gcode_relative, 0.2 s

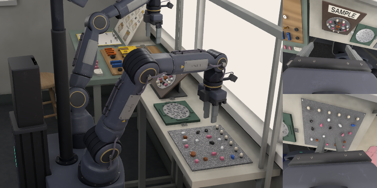R 475 -234 118, 0 0 -100, 14 -99 0, 33. L 491 351 259, 0 0 -100, 0 -100 0, 110. Base. Camera -296 -1476 857, 34 85 -41, 93 -37 1

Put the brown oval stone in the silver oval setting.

T1 G91 G1 X-17.4 Y-9.1 Z-15.8 A0.1 B0.3 C8.4 S32.7
